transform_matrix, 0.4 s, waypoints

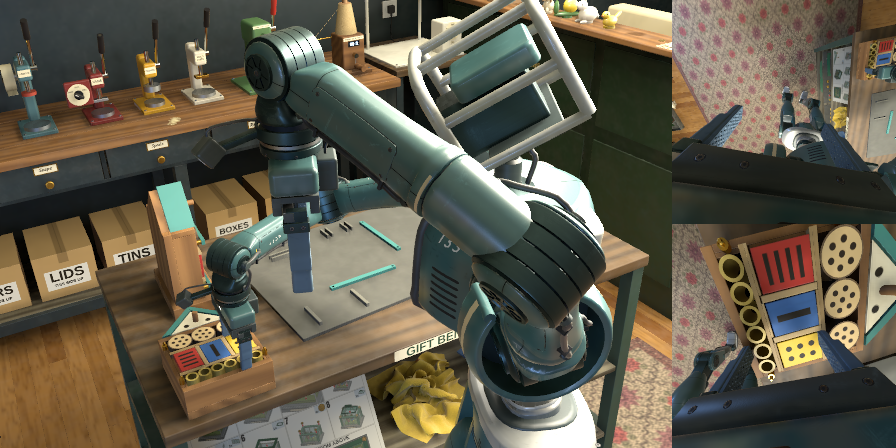R 470 -203 87, 5 -11 -99, 39 -91 12, 90. L 327 228 535, 0 0 -100, 0 -100 0, 110. Base. Camera 319 911 935, -4 -88 -48, -100 8 -5
right matrix: 0.920 0.388 0.053 0.470 0.391 -0.914 -0.111 -0.203 0.006 0.123 -0.992 0.087; gripper: 0.090
left matrix: 1.000 0.000 0.000 0.327 0.000 -1.000 0.000 0.228 0.000 0.000 -1.000 0.535; gripper: 0.110
base: 0.000 0.000 0.000

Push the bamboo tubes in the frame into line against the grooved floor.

right matrix: 0.920 0.391 0.021 0.492 0.392 -0.919 -0.040 -0.217 0.003 0.045 -0.999 0.109
left matrix: 1.000 -0.001 0.000 0.327 -0.001 -1.000 -0.001 0.228 0.000 0.001 -1.000 0.535
